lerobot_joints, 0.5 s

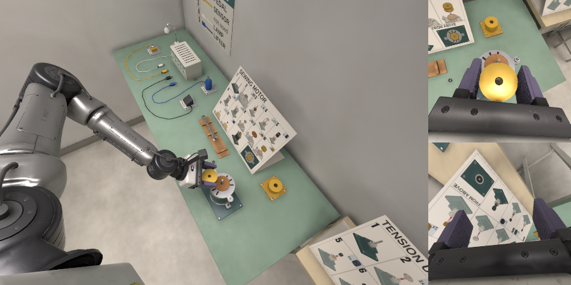R joints -22 46 25 118 52 -94 138, 326 -512 1108, 18 1 -98, -71 69 -13, 94. L joints 59 69 -113 129 -27 -27 -94, 359 215 1084, 58 -57 -58, -71 -71 -1, 53. Torso joints 600. Base. Head 45 61. Camera 206 46 1732, 34 34 -88, 71 -71 0
{"right_j1.pos": -21.8, "right_j2.pos": 46.1, "right_j3.pos": 24.9, "right_j4.pos": 117.6, "right_j5.pos": 51.7, "right_j6.pos": -94.0, "right_j7.pos": 137.9, "right_grip.pos": 100, "left_j1.pos": 58.6, "left_j2.pos": 69.0, "left_j3.pos": -113.4, "left_j4.pos": 129.2, "left_j5.pos": -26.8, "left_j6.pos": -27.0, "left_j7.pos": -94.1, "left_grip.pos": 56, "t1.pos": 600.2, "forward.pos": 0.0, "left.pos": 0.0, "turn_left.pos": 0.0, "pan.pos": 45.1, "tilt.pos": 61.1}

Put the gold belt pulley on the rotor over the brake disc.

{"right_j1.pos": -21.8, "right_j2.pos": 46.1, "right_j3.pos": 24.9, "right_j4.pos": 117.7, "right_j5.pos": 51.7, "right_j6.pos": -94.0, "right_j7.pos": 137.9, "right_grip.pos": 100, "left_j1.pos": 62.1, "left_j2.pos": 62.2, "left_j3.pos": -115.1, "left_j4.pos": 125.8, "left_j5.pos": -23.2, "left_j6.pos": -29.6, "left_j7.pos": -93.5, "left_grip.pos": 45, "t1.pos": 599.9, "forward.pos": 0.0, "left.pos": 0.0, "turn_left.pos": 0.0, "pan.pos": 45.0, "tilt.pos": 61.1}
